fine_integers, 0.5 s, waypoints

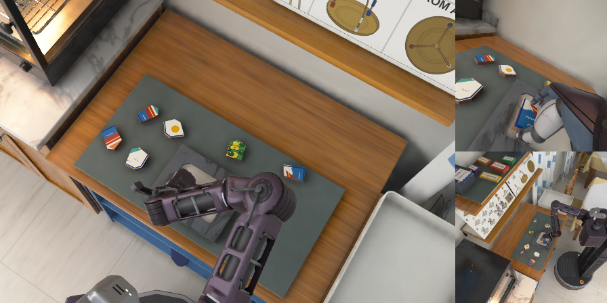R 452 -20 71, 12 21 -97, 88 -47 0, 31, tips 13 10 105, 12 69 106, 5 38 53, -9 36 47, -18 35 43. Base. Camera 43 -194 1402, 37 4 -93, 18 -98 3
45191,-2007,7118,-25723,-15426,-3207,3093,1258,976,10453,1203,6879,10557,523,3780,5315,-886,3574,4732,-1834,3539,4292,0,0,0

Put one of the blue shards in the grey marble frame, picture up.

45168,-1209,6618,-25910,-15149,-3227,1575,1352,2621,10242,1361,5291,10350,525,3785,5313,-902,3587,4704,-1801,3544,4300,3,22,-1
